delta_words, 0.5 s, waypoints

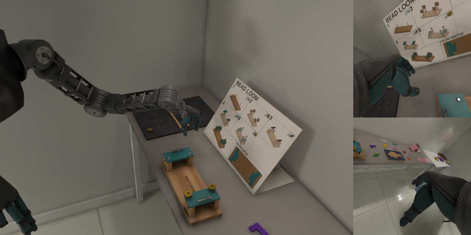R -366 568 433, 0 100 0, 85 0 -52, 96, tips 15 -12 123, 24 105 124, 6 106 125, -10 40 66. L 61 748 1011, 2 100 -1, -72 1 -69, 43, tips 15 -18 124, 24 -76 125, 6 -76 125, -10 -40 66. Base. Camera 866, 0 56 83, 100 0 0

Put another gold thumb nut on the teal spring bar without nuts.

R right 0t500500500i499500500m500500500r500500500 L left 42 down 14 away 196 ccw 16 tipleft 1 open 1t500500500i500499500m500500500r500500500 B500500500
